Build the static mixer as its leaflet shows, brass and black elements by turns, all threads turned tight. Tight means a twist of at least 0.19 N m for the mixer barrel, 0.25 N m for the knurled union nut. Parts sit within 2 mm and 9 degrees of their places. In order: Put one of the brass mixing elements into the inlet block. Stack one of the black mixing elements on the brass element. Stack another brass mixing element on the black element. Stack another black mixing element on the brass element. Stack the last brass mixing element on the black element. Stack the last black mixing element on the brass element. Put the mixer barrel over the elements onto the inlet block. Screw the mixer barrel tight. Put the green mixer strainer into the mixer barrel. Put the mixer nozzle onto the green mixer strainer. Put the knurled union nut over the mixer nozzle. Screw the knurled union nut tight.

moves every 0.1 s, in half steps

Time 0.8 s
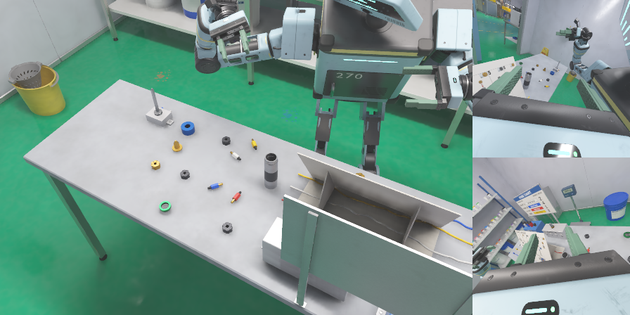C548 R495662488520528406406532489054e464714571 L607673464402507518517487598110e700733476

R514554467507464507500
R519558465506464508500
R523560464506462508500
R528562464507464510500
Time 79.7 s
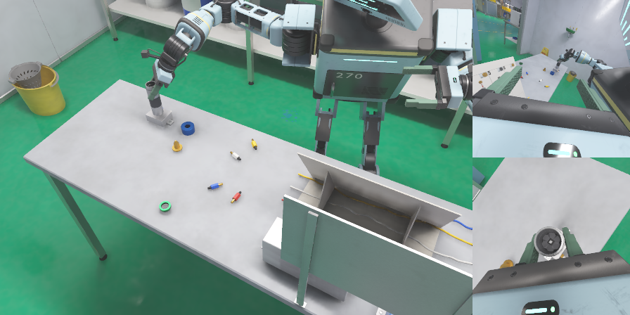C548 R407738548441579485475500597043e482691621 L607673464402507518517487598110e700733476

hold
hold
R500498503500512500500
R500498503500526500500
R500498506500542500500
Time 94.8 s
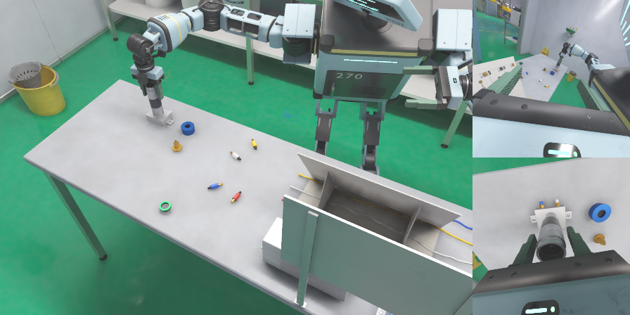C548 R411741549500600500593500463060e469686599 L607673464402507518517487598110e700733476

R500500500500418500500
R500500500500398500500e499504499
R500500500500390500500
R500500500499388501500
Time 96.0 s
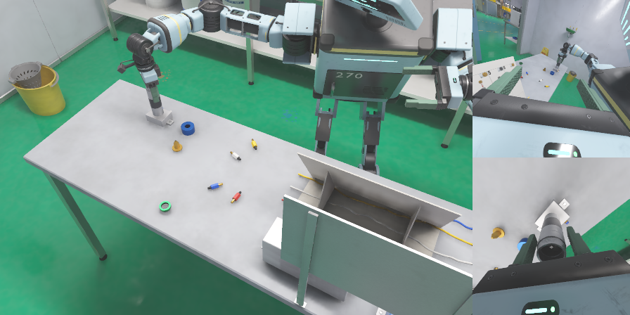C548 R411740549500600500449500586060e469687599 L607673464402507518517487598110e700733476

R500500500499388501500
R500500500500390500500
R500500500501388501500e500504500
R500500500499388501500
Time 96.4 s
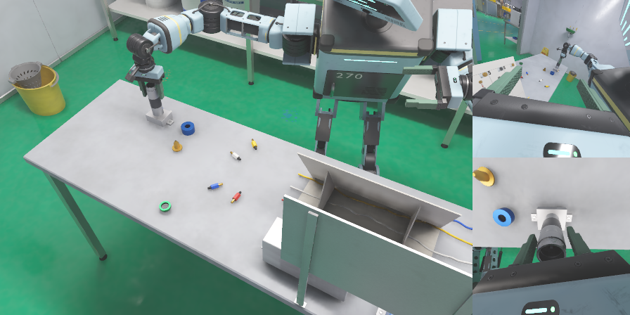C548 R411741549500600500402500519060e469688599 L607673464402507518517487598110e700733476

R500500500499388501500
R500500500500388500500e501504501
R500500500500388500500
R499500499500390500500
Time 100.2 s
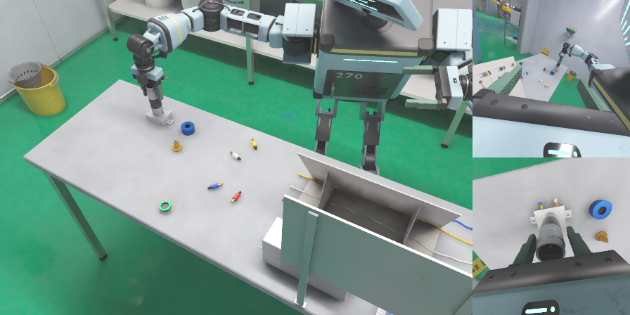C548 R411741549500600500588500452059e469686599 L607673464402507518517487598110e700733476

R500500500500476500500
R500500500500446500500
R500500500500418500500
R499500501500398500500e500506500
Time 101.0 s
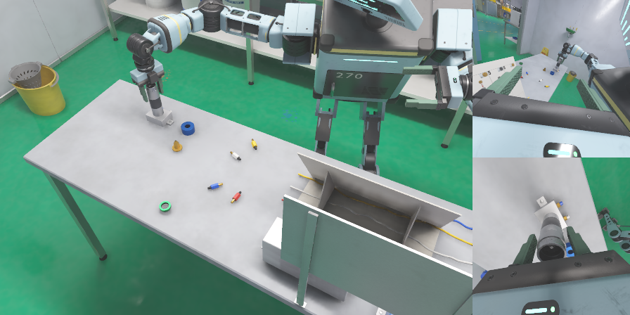C548 R411741549500600500568500573059e469687599 L607673464402507518517487598110e700733476

R501500499500386500500
R500500500501386501500
R500500500499388501500e499504499
R500500500499390501500
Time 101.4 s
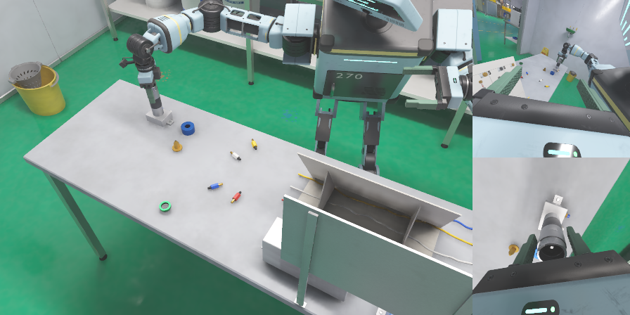C548 R411741549500600500489500599059e469687599 L607673464402507518517487598110e700733476

R500500500499388501500
R500500500500386500500e500504500
R500500500500386500500
R500500500500388500500
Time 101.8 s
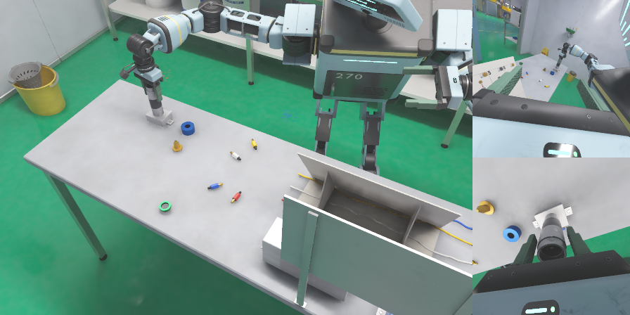C548 R411741549500600500417500556059e469688599 L607673464402507518517487598110e700733476

R499500501499388501500e499506501
R500500500499388501500
R500500500500386500500
R500500500500388500500e499506499
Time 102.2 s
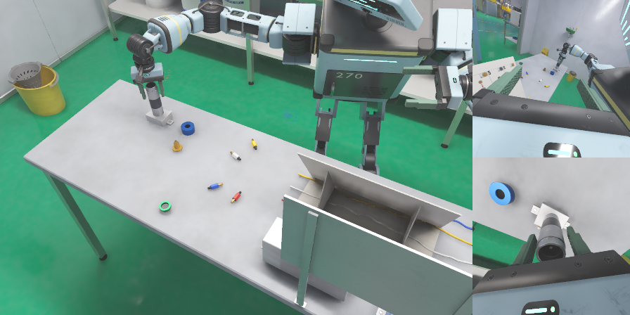C548 R411741549500600500403500475059e469688599 L607673464402507518517487598110e700733476

R500500500499388501500
R500500500499390501500
R500500500500408500500
R500500500500432500474
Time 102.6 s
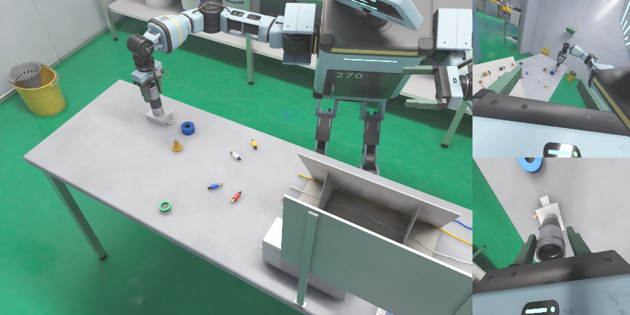C548 R411741549500600500446500416059e469689599 L607673464402507518517487598110e700733476

R500500500500462500500
R500500500
hold
hold
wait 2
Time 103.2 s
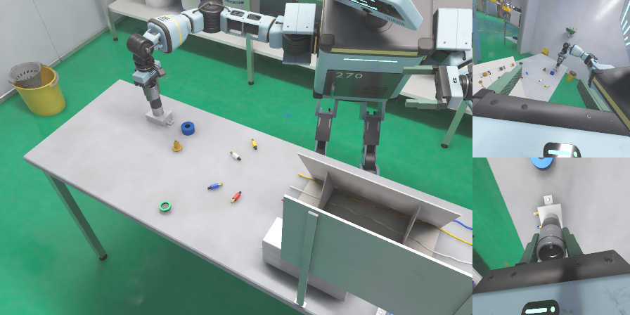C548 R411741549500600500455500411043e469688599 L607673464402507518517487598110e700733476

R499500499500526500500e501510501
R499500499500554500500
R499500499500580500500
R499500499500598500500
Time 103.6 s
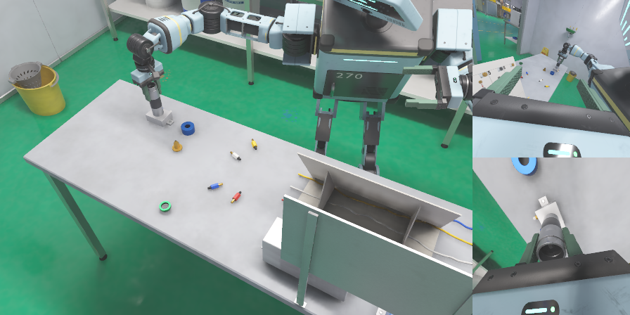C548 R411741549500600500426500432043e469689599 L607673464402507518517487598110e700733476

R499500499500608500500
R500500500501608499500e499504499
R500500500501610499500
R499500499500610497500
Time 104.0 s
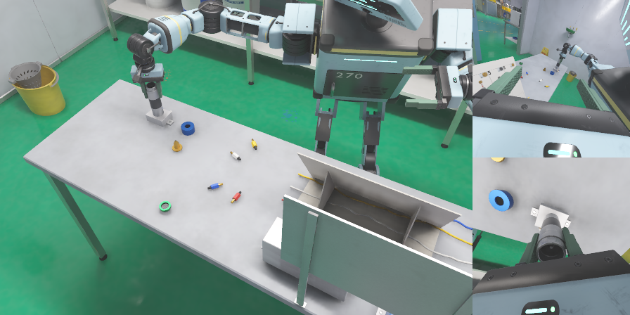C548 R411741549500600500400500507043e469689600 L607673464402507518517487598110e700733476

R499500499500608497500
R499500499500610497500e500502497
R500500497500610497500
R500500497500608497500
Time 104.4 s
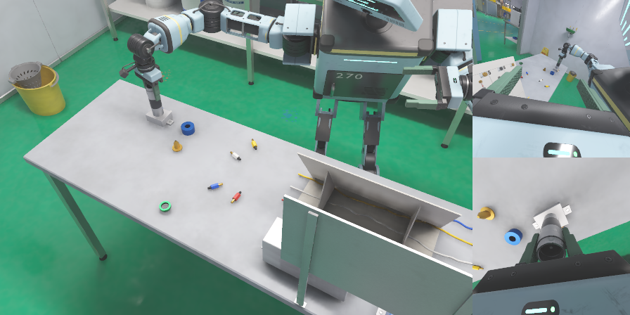C548 R411741549499600500437499578043e469688600 L607673464402507518517487598110e700733476

R501500499500610497500e500502500
R500500500500610497500
R500500497500608497500
R500500497498608496500
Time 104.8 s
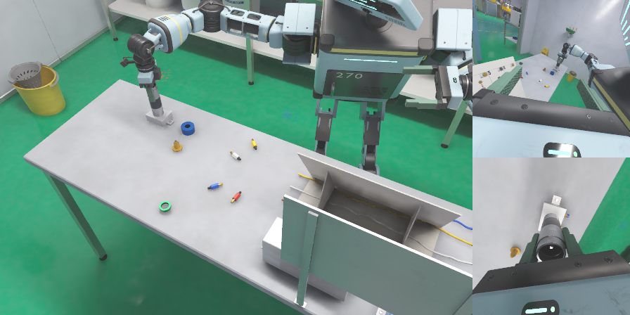C548 R411741549499600501514499599043e469687600 L607673464402507518517487598110e700733476

R500500497497608497500e499504499
R499500499499608499500
R499500499499610499500
R499500499499610499500
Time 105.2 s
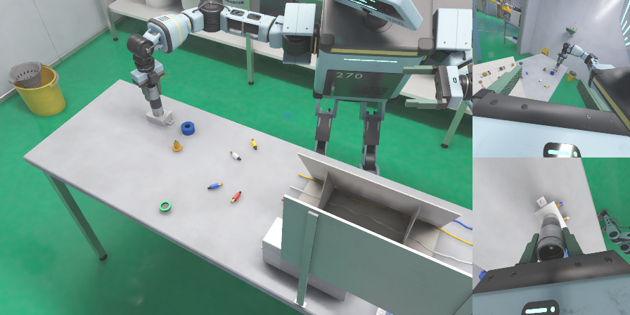C548 R411741549500600500581500559043e469687599 L607673464402507518517487598110e700733476

R499500499500594500500e500500500
R500500500501570499500
R499500499501540499500
hold
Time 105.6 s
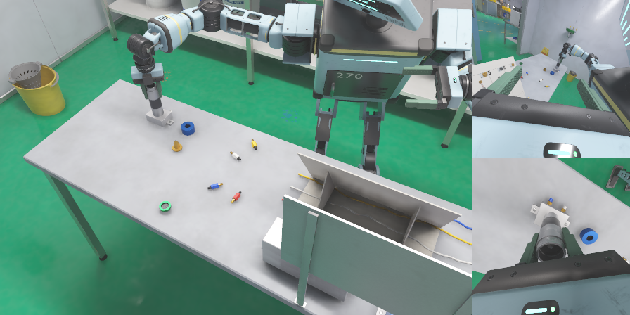C548 R411741549500600500599500513043e469687599 L607673464402507518517487598110e700733476

hold
R500500500501504499523
hold
hold
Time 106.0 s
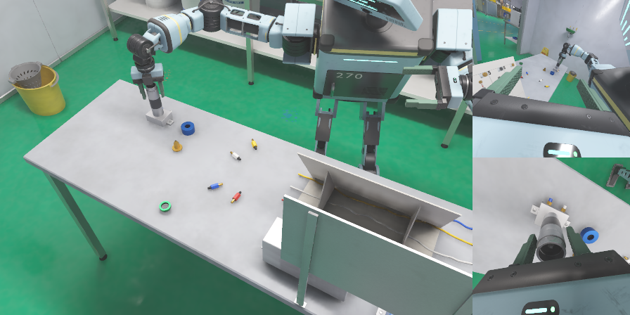C548 R411741549500600500599500511065e469687599 L607673464402507518517487598110e700733476

R500500500500502500500
hold
hold
R500480503
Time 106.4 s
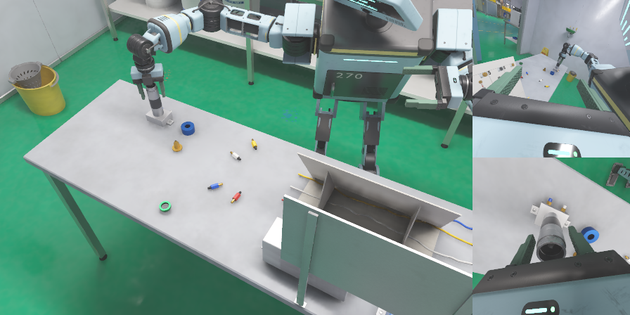C548 R411741549500600500599500510066e469687599 L607673464402507518517487598110e700733476

R501454501
R501434501
R501424499
R501424490499496501500e492502482
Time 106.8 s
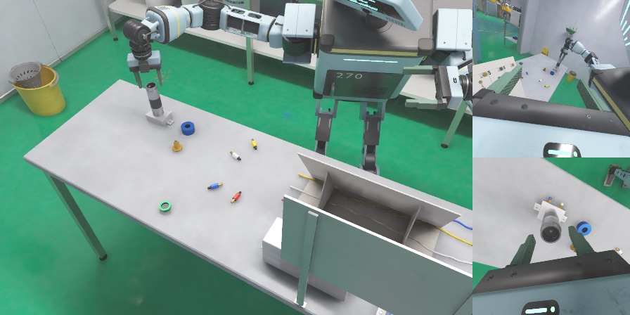C548 R411725549500600500599500510066e469685598 L607673464402507518517487598110e700733476

R502434477499488504494e492500479
R507458454500476511500
R512482432501466517500
R514506412501460520500
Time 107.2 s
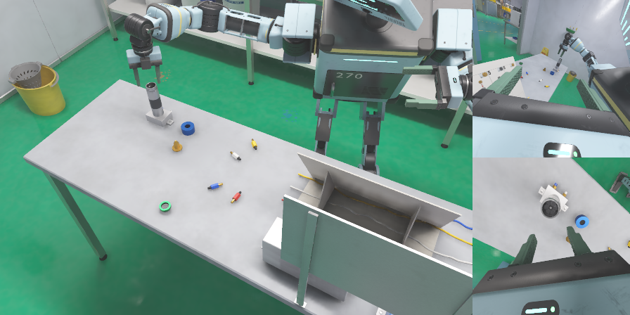C548 R412718537490600499595510530060e467685594 L607673464402507518517487598110e700733476

R515522405502456521500
R515532399504454523500
R516534400504456523500
R518536402506458522500
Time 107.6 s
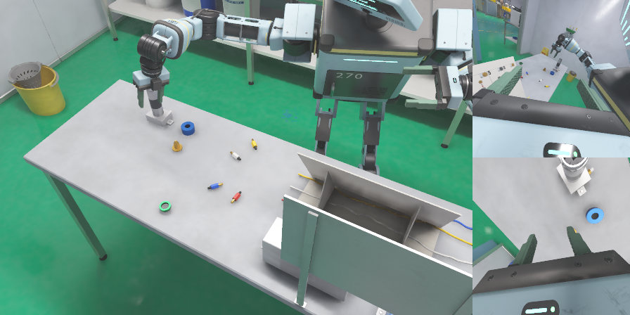C548 R416725515475597496577522560060e465688586 L607673464402507518517487598110e700733476

R516538403509460522500
R516538403509460522500
R518538402509462522500
R516536403512464522500
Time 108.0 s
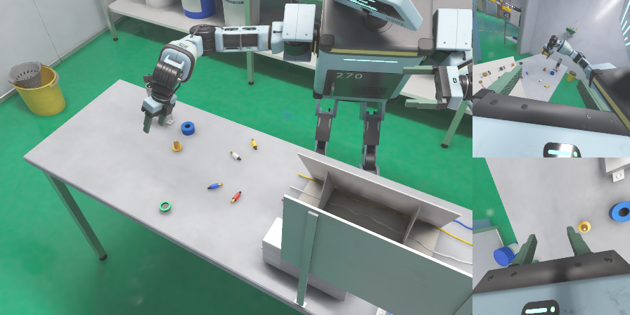C548 R420733494460592494551527582060e462696572 L607673464402507518517487598110e700733476

R516534403514464521500
R518534402514464521500e506534421
R518534405515466522500
R519532403516466523500
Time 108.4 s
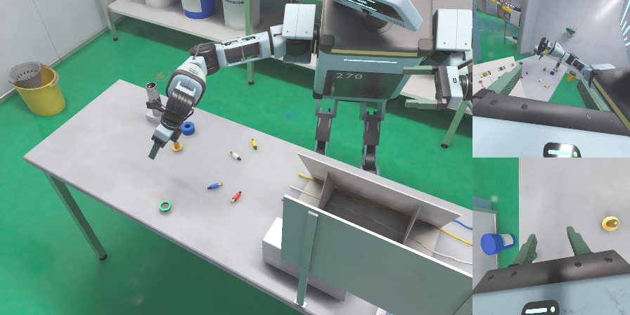C548 R423740472448585492523523595060e463705554 L607673464402507518517487598110e700733476

R518532402518468522500
R519532400519468521500
R519532403519470521500
R517530412516474521500
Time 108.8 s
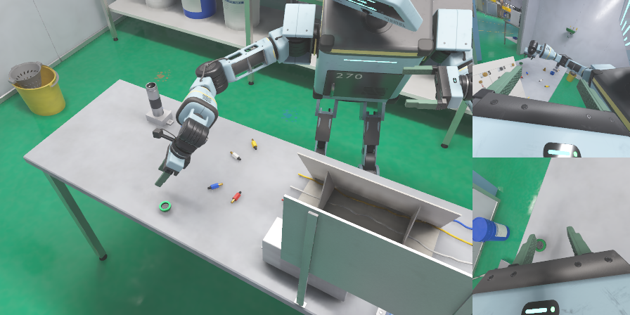C548 R428747451437577490497510599060e470711535 L607673464402507518517487598110e700733476

R515528422516476518500
R512522440513482515500
R507516460509488511500
R502510483
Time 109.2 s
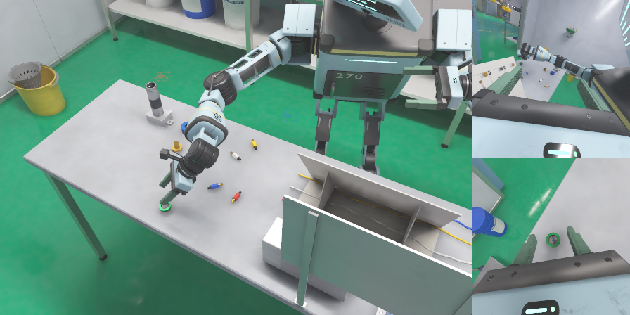C548 R430752439431572489484500599060e477713522 L607673464402507518517487598110e700733476

hold
hold
hold
hold
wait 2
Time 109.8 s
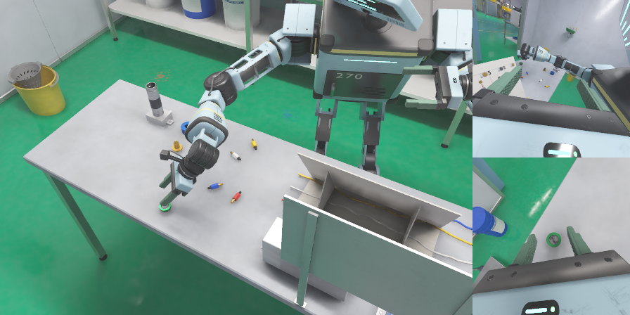C548 R430752439431572489484500599060e478713521 L607673464402507518517487598110e700733476

R494514497
R488528495
R488544495
R494550497
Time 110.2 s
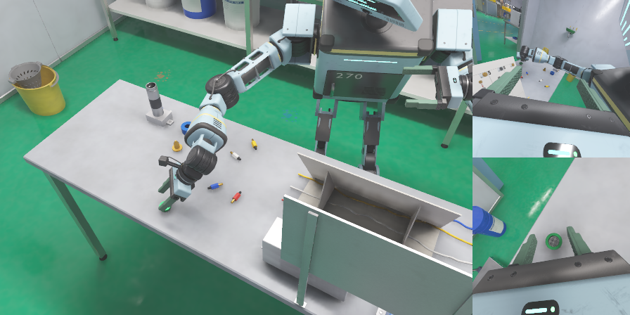C548 R428759438431572489484500599060e479715520 L607673464402507518517487598110e700733476

R499546499
R500536500
R500518500
hold
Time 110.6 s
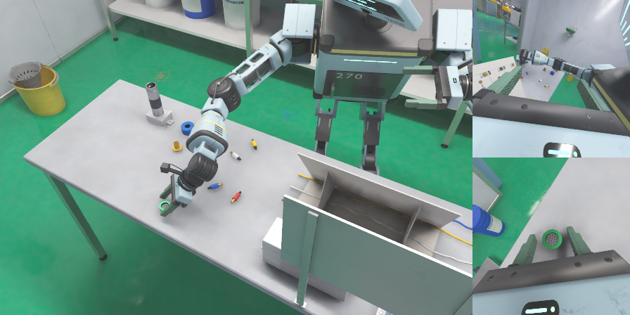C548 R428765438431572489484500599060e480718519 L607673464402507518517487598110e700733476

R500500500
R500500500500500500474
hold
hold
hold
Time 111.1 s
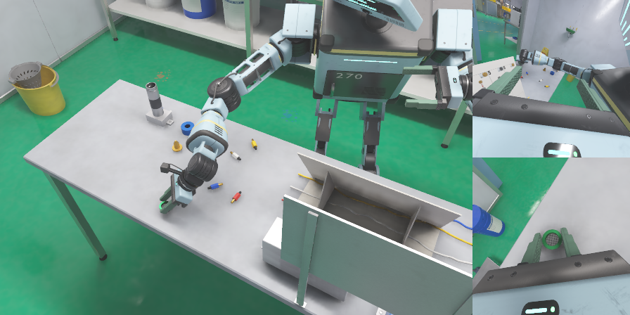C548 R428765438431572489484500599037e480718519 L607673464402507518517487598110e700733476

hold
hold
R500500500500500500495
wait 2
R501486501
R500472506
R498474523500504500500
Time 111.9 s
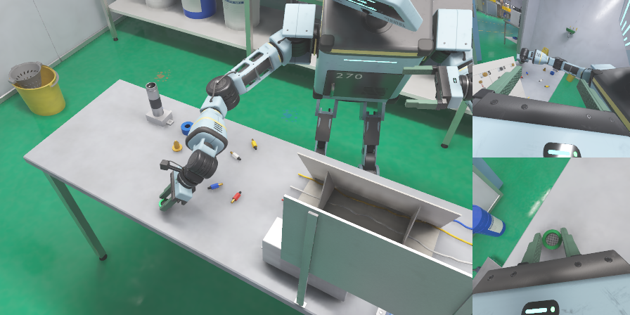C548 R428761439431572489485500599037e479717520 L607673464402507518517487598110e700733476

R496482545500510500500
R495480570500514500500
R495472588501518499500
R494462598501518499500
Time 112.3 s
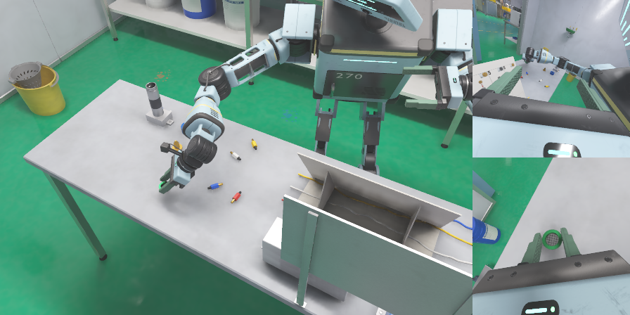C548 R427756455431572497496500600037e472716532 L607673464402507518517487598110e700733476

R492458602500518500500
R494454604500518500500
R492454602501516499500
R491450601501514499500
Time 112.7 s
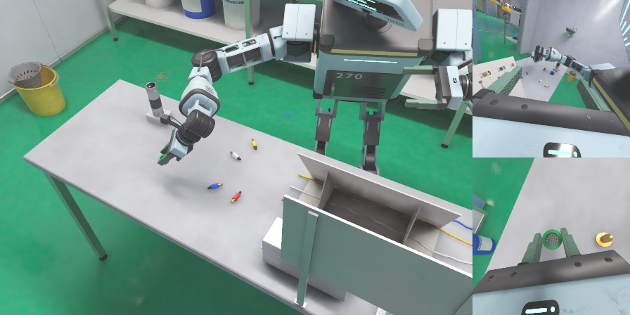C548 R426746478431572505507500600037e465710550 L607673464402507518517487598110e700733476

R494450601500514500500
R494448601500512500500
R492448599501512499500
R492448599501512499500
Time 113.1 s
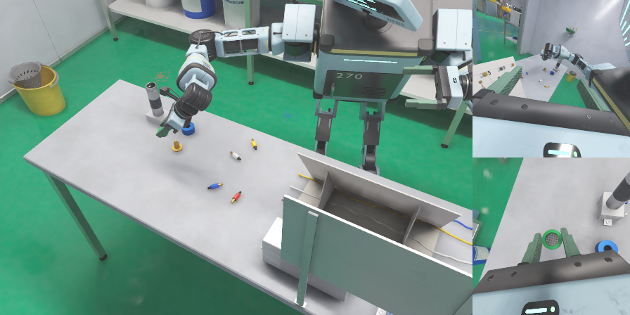C548 R424735499431572511516500599037e462700568 L607673464402507518517487598110e700733476

R492448599500510500500
R492450599500510500500
R494450601501510499500e519458583
R494454601501510499500
